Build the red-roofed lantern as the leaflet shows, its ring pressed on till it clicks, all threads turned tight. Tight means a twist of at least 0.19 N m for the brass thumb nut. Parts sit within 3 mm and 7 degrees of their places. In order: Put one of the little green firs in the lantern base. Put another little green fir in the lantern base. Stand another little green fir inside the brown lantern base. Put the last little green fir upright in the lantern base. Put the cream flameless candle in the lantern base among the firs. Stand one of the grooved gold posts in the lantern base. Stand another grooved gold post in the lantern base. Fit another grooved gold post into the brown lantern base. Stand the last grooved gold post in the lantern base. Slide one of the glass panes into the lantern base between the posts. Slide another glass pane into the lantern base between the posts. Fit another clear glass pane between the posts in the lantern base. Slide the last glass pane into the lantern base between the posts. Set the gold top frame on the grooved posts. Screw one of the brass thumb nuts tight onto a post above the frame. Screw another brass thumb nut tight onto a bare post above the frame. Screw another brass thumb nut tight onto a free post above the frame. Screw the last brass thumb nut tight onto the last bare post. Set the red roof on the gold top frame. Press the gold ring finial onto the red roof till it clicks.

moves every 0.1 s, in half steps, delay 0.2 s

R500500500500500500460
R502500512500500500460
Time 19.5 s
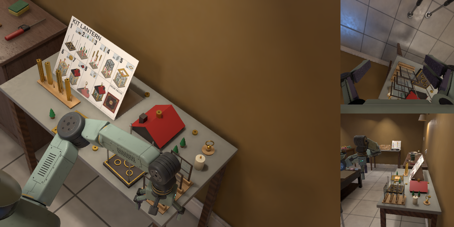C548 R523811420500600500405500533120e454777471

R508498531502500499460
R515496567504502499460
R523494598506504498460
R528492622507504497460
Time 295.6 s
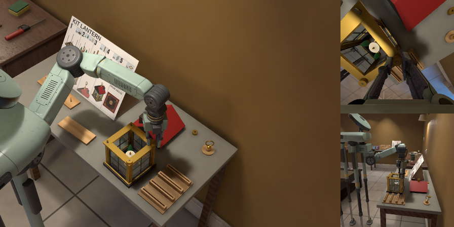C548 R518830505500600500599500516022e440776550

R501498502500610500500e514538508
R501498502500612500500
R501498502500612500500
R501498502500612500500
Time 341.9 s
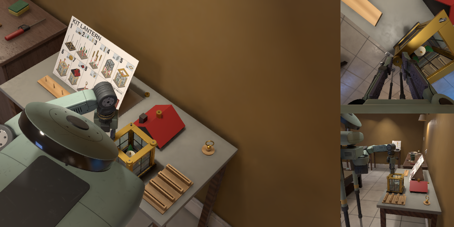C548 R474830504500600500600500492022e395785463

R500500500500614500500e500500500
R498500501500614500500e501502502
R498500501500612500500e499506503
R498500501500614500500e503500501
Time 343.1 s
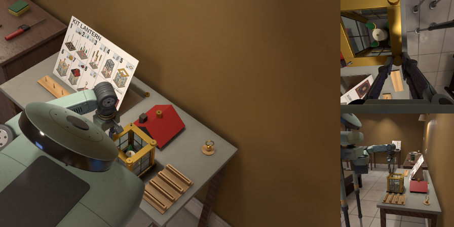C548 R474830504500600500419500441022e395785463

R499500503502584499500e501498497
R499500503502560499500
R499500503502548499500e499508503
R498500501500544500500e502488493
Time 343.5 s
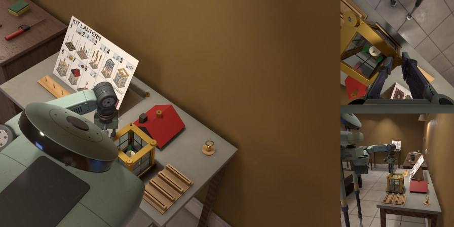C548 R474830504500600500400500503022e395785463

R498500501501532502500
R498500501501522502500
R499500503500518500500
R499500503502516499500
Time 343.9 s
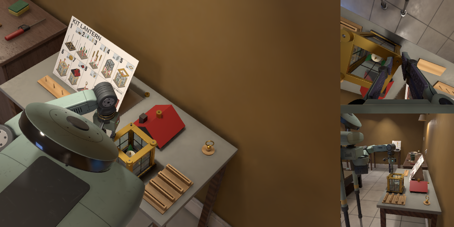C548 R474830504500600500404500529022e395785463

R499500503502516499500e500502500
R499500503500516500500
R499500503500516500500
R501500502502514499500
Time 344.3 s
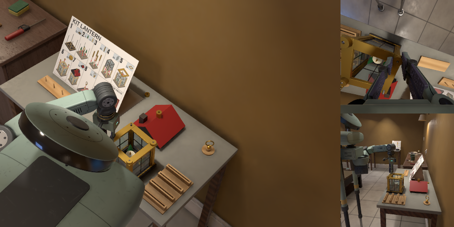C548 R474830504500600500408500539022e395786463

R501500502502514499500
R501500502500516500500
R501500502500516500500
R501500502502518499500
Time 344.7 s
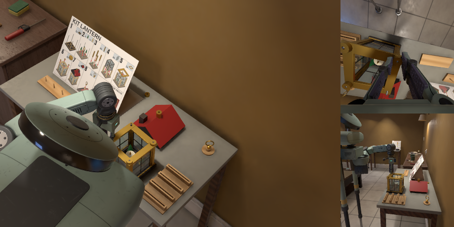C548 R474830504500600500412500548022e395787464

R501500502502526499500
R500500500500496500500
hold
hold
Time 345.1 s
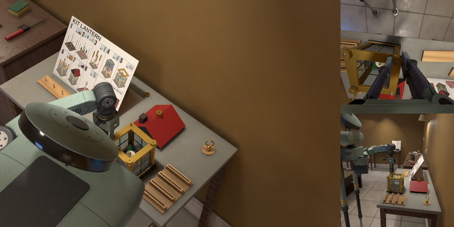C548 R474830504500600500419500559022e395790465

R500500500500498500500
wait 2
R500500500500504500500
R500498500500510500500
R500498500500514500500
R500498500500516500500
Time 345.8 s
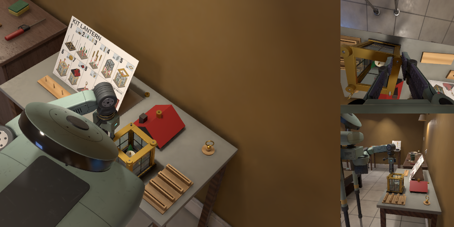C548 R474830504500600500416500554022e395789465

hold
hold
R500498500500504500500
hold
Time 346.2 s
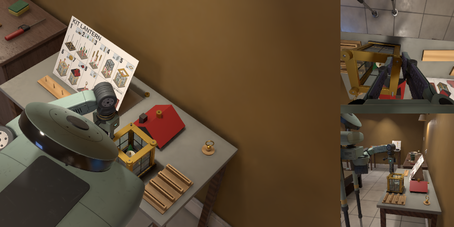C548 R474830504500600500420500560022e395790466

R500498500500504500512
hold
hold
hold
hold
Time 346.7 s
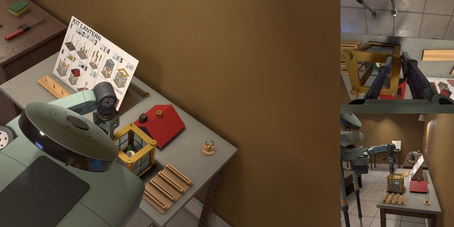C548 R474830504500600500421500561026e395790466

hold
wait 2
R500502500
hold
hold
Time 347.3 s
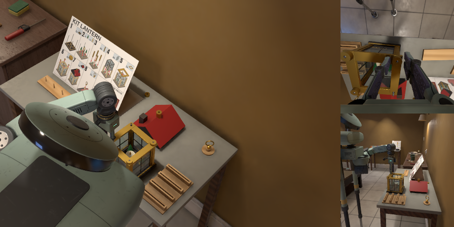C548 R474830504500600500421500562034e395790466

hold
R501484502500498500500
R501468504500492500504e506474498
R507464512500478500500e511460500
R511470522500462500500
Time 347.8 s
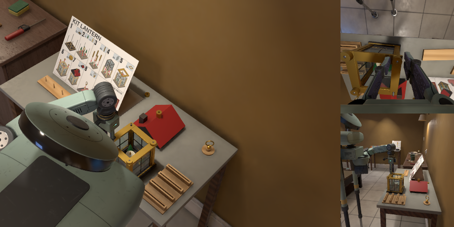C548 R474829504500600500421500561034e395790466

R517478532500444500500
R519484538500432500500
R520486541500426500500
R520488541502428499500
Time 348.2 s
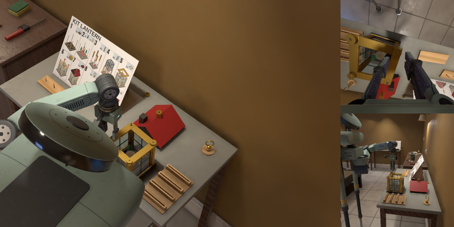C548 R476823508500600500408500540038e398782467

R521490543504428500500e524474523
R523492543504426500500e523498538
R525494544504426499500e525504542
R527496543504426499500e525506542
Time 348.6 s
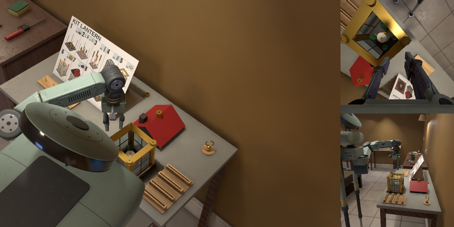C548 R480820516500600500401500489038e404773471

R527496543506428500500e528500539
R528498545508426499500e530492533
R528500545508428499500e528500534
R530500544507428497500e530496533
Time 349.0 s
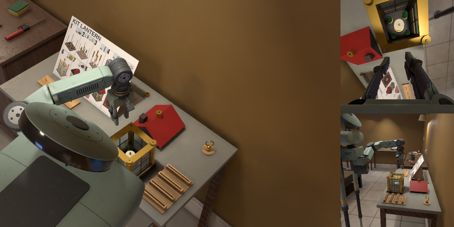C548 R486819525499600503419501441038e409774479

R531502546509428496500e531502535
R531502546509426496500e531504535
R531502546509426495500e533498530
R529500547509428495500e530500529
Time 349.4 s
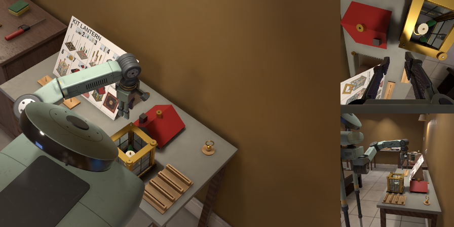C548 R492819534498600507459506409038e416773486

R531500546510428494500e532508533
R531502546510428492500e532502528
R531502546510426492500e535494523
R530500544512428491500e532508528
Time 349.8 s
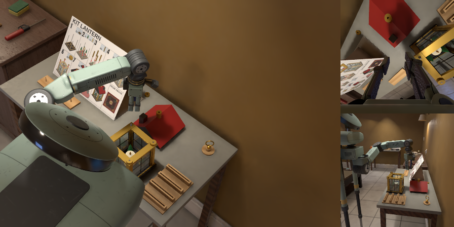C548 R498819544496599512510512401038e423773493

R530500544511428489500e533514530
R531502546510428487500
R531502546510428487500
R530500544511428489500
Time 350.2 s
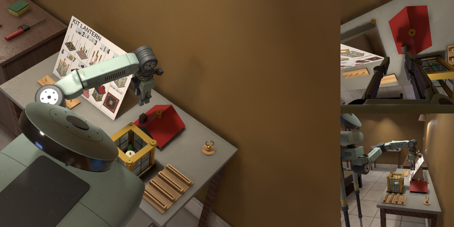C548 R505820553496599516558516420038e430775499

R529500547512430487500e537506522
R530502549512430487500e537524529
R526508550512430487500e539522528
R525512555512428487500
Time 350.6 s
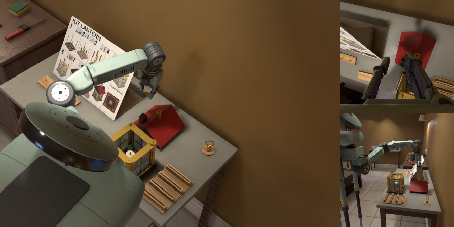C548 R511820563494598521591514460038e438773503

R522518562512428487500
R518526570513430489500
R508540581512434493500
R496552585512442498500
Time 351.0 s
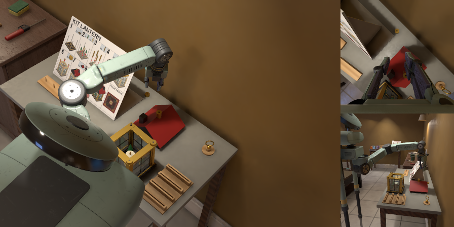C548 R516822574492597524599506510038e447777509

R489564582511454500500
R484570575510466503500
R482572558507478502500
R484570541504488500500
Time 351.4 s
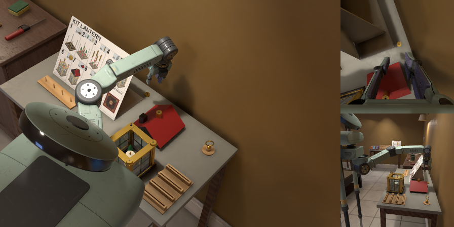C548 R516832591484595527587501550038e460782514

R483570528
R485570523
R488558518
R492538512
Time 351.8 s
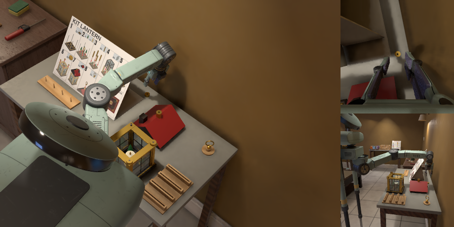C548 R513847600480594527580500559038e465790517

R496520506
hold
hold
hold
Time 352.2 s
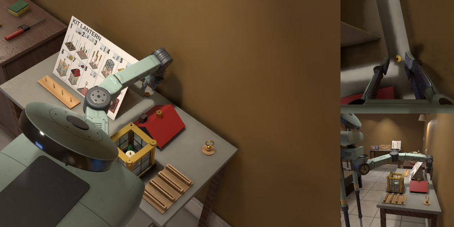C548 R511856603480594527581500559038e465795518

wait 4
R499516503500500500496
R499534503
R497546503499500503500
R498546505
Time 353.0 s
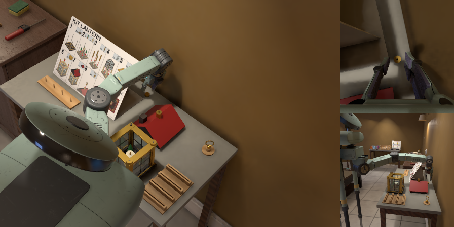C548 R511858603480594528581500559036e464796518

R500536504
R498524501
R499512498
R500504500
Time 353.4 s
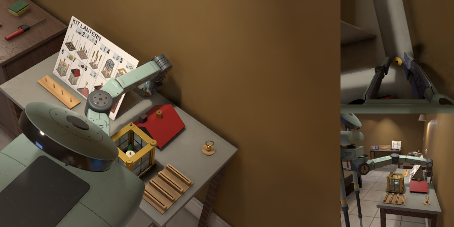C548 R511866604479594527581501559034e466800518

hold
R500500500500500500483
hold
hold
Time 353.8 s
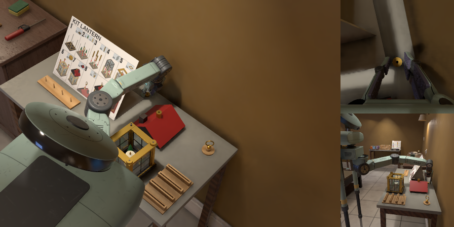C548 R511867604479594527581501559034e466801518

hold
hold
hold
R500500500500500500493
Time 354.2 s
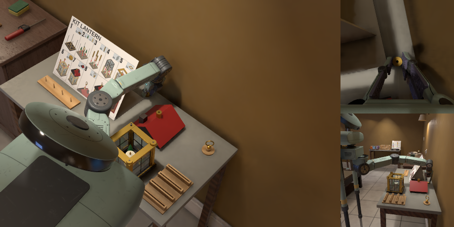C548 R511867604479594527581501559023e465801518

R500500500500500500504
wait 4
R500488500
R500478500
R500480500
hold
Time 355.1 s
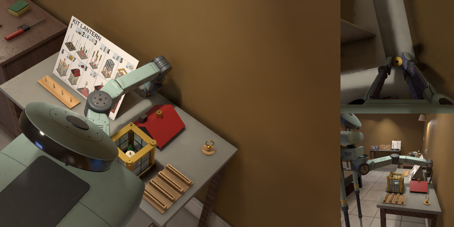C548 R511867604479594527581501559023e465801518

hold
hold
R500500500
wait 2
R503482497
R505458492
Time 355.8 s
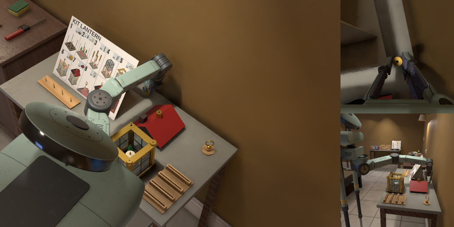C548 R511864604479594527581501559023e465799518

R514422482
R522396472
R528386461500502500500
R531386454500504500500
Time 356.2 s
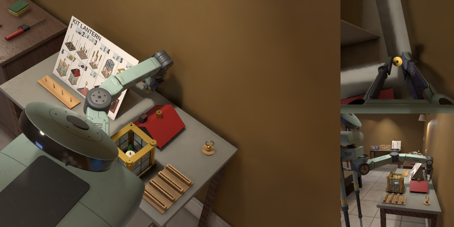C548 R512856602479594527581501559023e465795518

R537408434498508501500
R545432416498512501500
R549466400498518501500
R553484387497522499500
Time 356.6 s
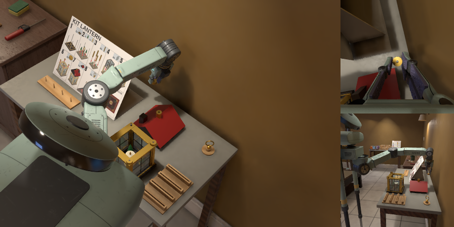C548 R518834592480594528583500556023e463782515

R552498379497524499500
R549506376498524501500
R545518373498524501500e480496493
R542524375497524499500
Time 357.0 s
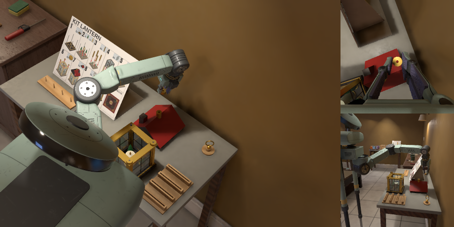C548 R528829571485594531590500544023e457776511

R539530378497524499500
R536536377498524501500e499520509
R534546388498522501500e510544520
R532560404497518499500e517548521
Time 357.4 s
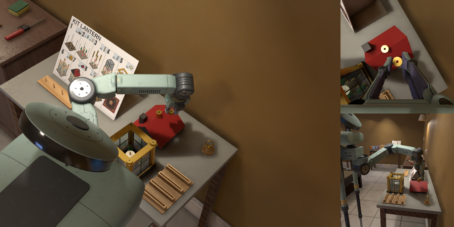C548 R537833545490594533596500528023e454775510

R528574429497512499500
R524582450497508499500
R519584471
R515580483
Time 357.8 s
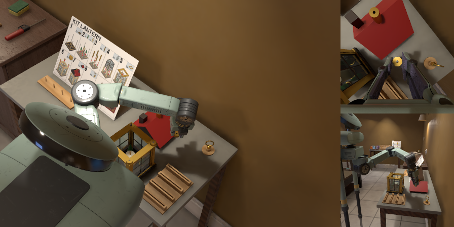C548 R543844525494594534599501516023e457782513

R509564490
R506540493
R503518497
hold
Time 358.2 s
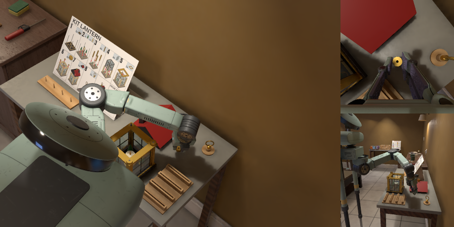C548 R546860521495594533599501514023e461790516

hold
hold
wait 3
R500508500
R500516500501502502500
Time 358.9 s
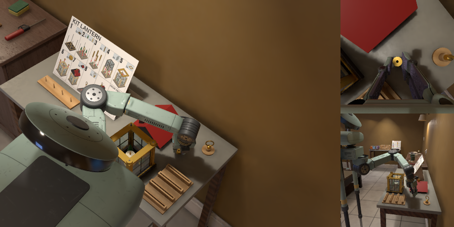C548 R546863520495594533599500514023e462791516

R500520500
R500516500
R498510501
hold
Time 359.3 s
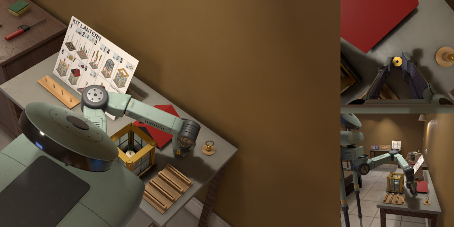C548 R546866520494594534599501513023e462792517

hold
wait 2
R502502499502498499500
R501504497
R499506498
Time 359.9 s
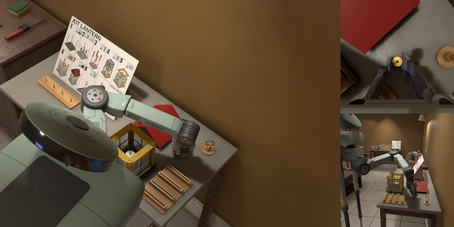C548 R546867521494594534599501513023e462793517

R500504500
R500500500
hold
hold
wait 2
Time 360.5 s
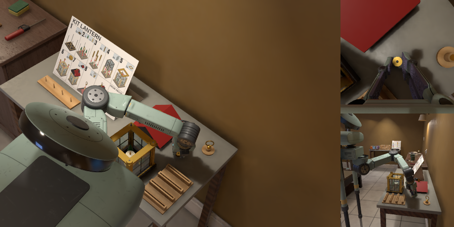C548 R546867520494594534599501514023e463793517

hold
R498500501500500500514
hold
hold
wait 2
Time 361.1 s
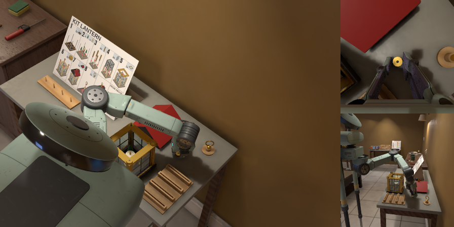C548 R546867520494594534599501514031e462793517

hold
R500498500
R500490500498500501500
R501484502496498500500
R501488502490494495500
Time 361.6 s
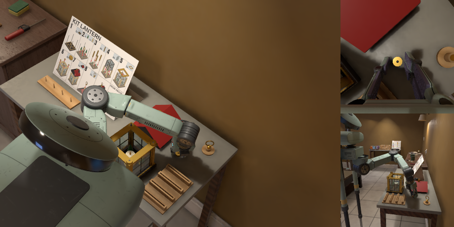C548 R546867520494594534599501514037e462793517

R501494502483490494497
R500498500476486492500
R500500500471486492500
R499500503469484493500
